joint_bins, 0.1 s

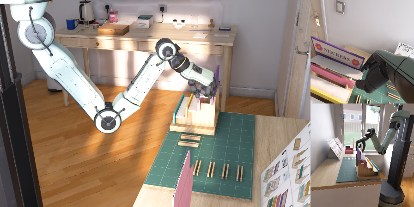R joints -16 25 119 -3 -101 30, 649 187 193, 10 30 -95, 98 -18 5, 16, tips 20 32 148, 20 80 150, 8 54 76, -13 52 68. Torso joints 621. Base. Camera 594 -1201 793, -9 90 -42, 100 9 -2

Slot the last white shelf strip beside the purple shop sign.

128 128 127 127 129 129 2 128 128 128 128 128 128 128 128 128 128 128 128 128 128 128 128
